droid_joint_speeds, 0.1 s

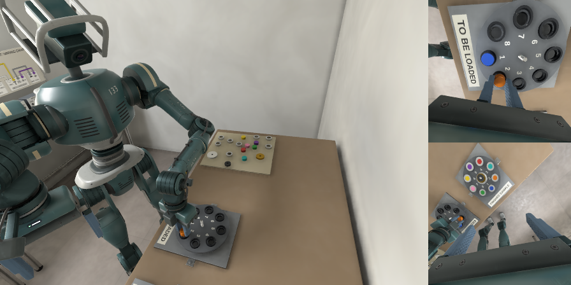R joints 105 52 -89 94 -79 102 -126, 476 -271 1165, 0 0 -100, -18 -98 0, 110. L joints 61 7 -72 78 59 -96 -19, 469 -16 922, 0 0 -100, 99 12 0, 24. Torso joints 475. Base. Camera 866 -233 1542, -58 59 -56, 75 66 -9

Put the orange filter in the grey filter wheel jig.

[0.00, 0.00, 0.00, 0.00, 0.00, 0.00, 0.00, 0.00, -0.04, 0.01, -0.02, -0.01, -0.03, 0.04, 0.00, 0.85, 0.000, 0.000, 0.000, 0.00]
